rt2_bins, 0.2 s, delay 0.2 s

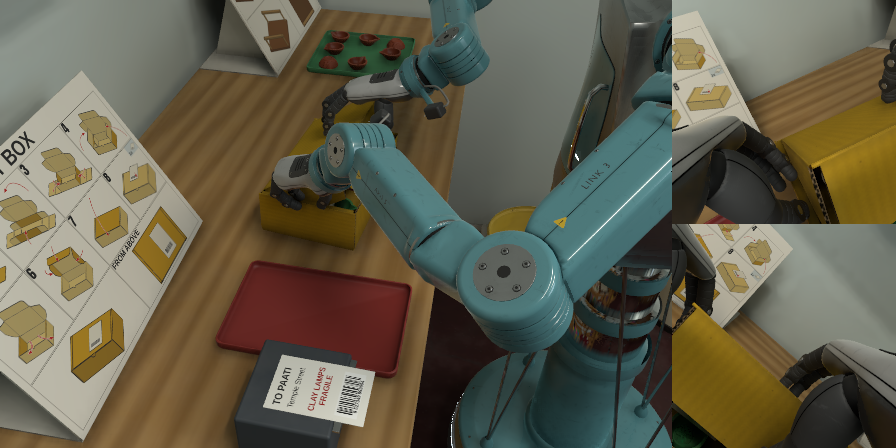R 477 -11 127, 26 -3 -96, 96 -11 27, 67, tips 15 6 125, 21 88 126, 4 88 125. L 519 119 88, -5 -41 -91, -99 11 0, 21, tips 15 -29 125, 21 -66 126, 4 -65 126. Base. Camera 311 893 700, 16 -76 -64, -98 -21 0

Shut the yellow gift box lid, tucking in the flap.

0 127 127 122 128 127 126 119 127 129 128 128 128 128 128 128 128 128 128 128 128 128 128 194 128 128 128 128 128 128 128 128 128 128 128 128
